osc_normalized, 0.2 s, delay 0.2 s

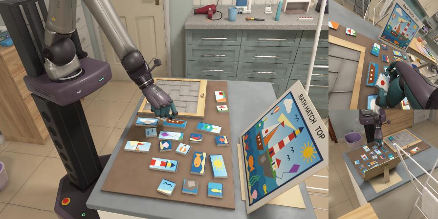R 479 77 52, -1 -1 -100, 100 -8 -1, 23, tips 16 21 107, 17 72 108, 6 45 62, -10 43 56, -22 42 51. Camera 883 -477 579, -48 66 -58, 83 55 -5

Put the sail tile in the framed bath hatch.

[-0.119, 0.309, 0.000, 0.004, 0.003, 0.595, 0.84, 0.000, 0.000, 0.000, 0.000, 0.000, 0.000, 0.000, 0.000, 0.000, 0.000, 0.000, 0.000, 0.000, 0.000, 0.000]
